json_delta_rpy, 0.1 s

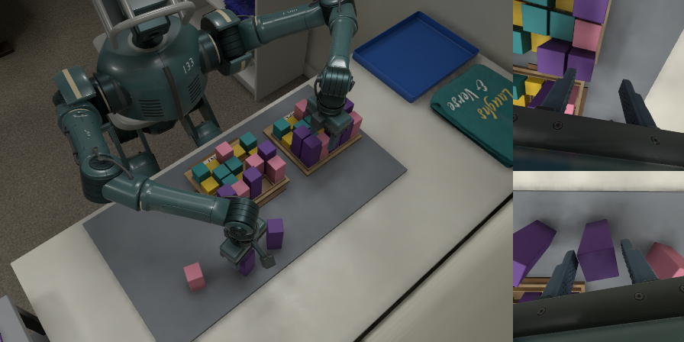R 574 -49 101, 1 0 -100, 34 -94 0, 57. L 431 283 173, 0 0 -100, 99 11 0, 57. Base. Camera 900 -227 1075, -45 29 -85, 53 85 1

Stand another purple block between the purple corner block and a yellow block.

{"right": {"position": {"x": 0.0, "y": -0.1, "z": 0.4}, "grip": 0.15}}
